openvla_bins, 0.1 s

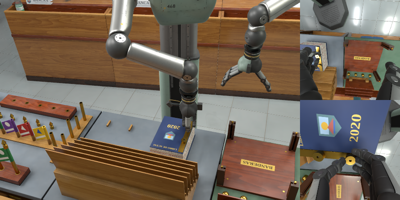R 172 116 1519, 7 79 61, 17 -62 77, 20, tips 0 -19 145, 23 12 146, 0 19 147, -23 12 145. L 398 -58 1421, 2 77 64, 94 20 -28, 126, tips 0 93 134, 23 -90 136, 0 -91 136, -23 -91 136. Base. Camera 1165, -6 -78 -62

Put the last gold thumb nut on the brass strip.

128 128 128 131 161 154 10 128 128 128 128 128 128 128 128 128 128 128 128 128 128 128 128 128 128 255 128 128 128 128 128 128 128 128 128 128 128 128 128 128 128
